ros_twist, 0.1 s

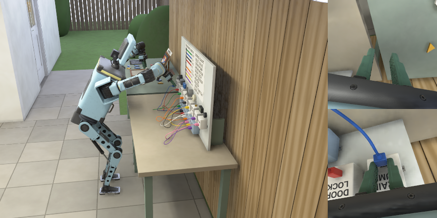R 641 3 183, 61 1 -79, -1 100 0, 19. L 405 353 254, 18 -8 -98, 38 93 0, 30. Base. Camera 183 -2695 1160, 12 91 -41, 99 -13 0

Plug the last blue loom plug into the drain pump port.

right_twist: {linear: {x: 0.057, y: 0.006, z: 0.000}, angular: {x: 0.00, y: 0.00, z: 0.00}}
right_gripper: {position: 0.000}
left_twist: {linear: {x: 0.000, y: 0.000, z: 0.000}, angular: {x: 0.00, y: 0.00, z: 0.00}}
left_gripper: {position: 0.030}
cmd_vel: {linear: {x: 0.000, y: 0.000}, angular: {z: 0.00}}
